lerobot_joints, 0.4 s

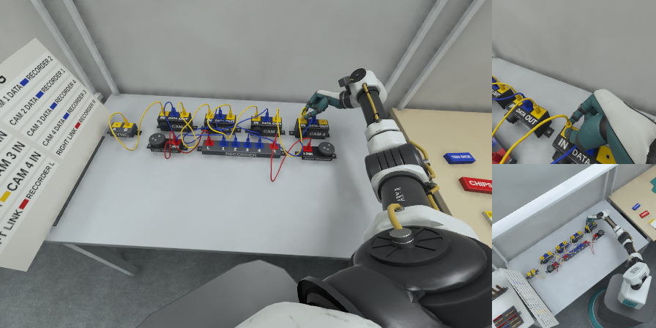R joints 37 53 52 84 -66 -6, 538 -561 872, 19 59 -79, 96 -29 1, 1, tips 15 34 125, 17 55 126, 7 45 63, -10 43 56, -22 41 51. Torso joints 310. Base. Head -29 50. Camera 88 -42 1402, 52 -31 -80, -48 -88 3
{"j1.pos": 36.7, "j2.pos": 52.5, "j3.pos": 51.9, "j4.pos": 84.2, "j5.pos": -65.8, "j6.pos": -6.5, "grip.pos": 1, "thumb_x.pos": 15.4, "thumb_y.pos": 34.3, "thumb_z.pos": 124.5, "index_x.pos": 16.8, "index_y.pos": 55.4, "index_z.pos": 126.3, "middle_x.pos": 6.7, "middle_y.pos": 45.2, "middle_z.pos": 63.2, "ring_x.pos": -10.1, "ring_y.pos": 43.2, "ring_z.pos": 56.0, "little_x.pos": -21.9, "little_y.pos": 41.5, "little_z.pos": 51.3, "t1.pos": 310.3, "forward.pos": 0.0, "left.pos": 0.0, "turn_left.pos": 0.0, "pan.pos": -28.6, "tilt.pos": 49.7}

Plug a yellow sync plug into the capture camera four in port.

{"j1.pos": 36.5, "j2.pos": 52.3, "j3.pos": 51.5, "j4.pos": 84.3, "j5.pos": -65.6, "j6.pos": -7.0, "grip.pos": 0, "thumb_x.pos": 16.9, "thumb_y.pos": 52.8, "thumb_z.pos": 118.5, "index_x.pos": 19.6, "index_y.pos": 36.3, "index_z.pos": 118.8, "middle_x.pos": 6.7, "middle_y.pos": 45.2, "middle_z.pos": 62.7, "ring_x.pos": -10.2, "ring_y.pos": 43.5, "ring_z.pos": 55.8, "little_x.pos": -21.3, "little_y.pos": 40.7, "little_z.pos": 51.9, "t1.pos": 310.2, "forward.pos": 0.1, "left.pos": 0.1, "turn_left.pos": 0.0, "pan.pos": -28.6, "tilt.pos": 49.7}
